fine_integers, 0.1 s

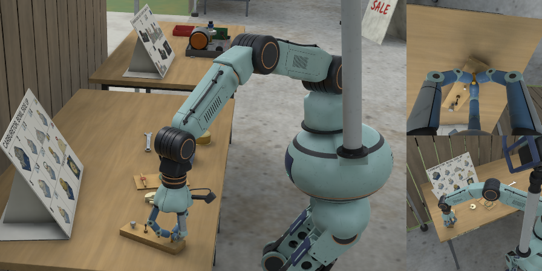R 370 534 33, 1 0 -100, 42 91 0, 9, tips 0 -12 133, 11 6 133, -11 6 133. Base. Camera 198 1832 852, 7 -92 -38, -99 -10 4
36974,53447,3306,6709,30583,-40,859,0,-1186,13268,1071,604,13254,-1103,635,13258,0,0,0

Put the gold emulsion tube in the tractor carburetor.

36974,53449,3315,6707,30581,-39,45,0,-691,13269,678,409,13256,-710,439,13259,-16,-2,0
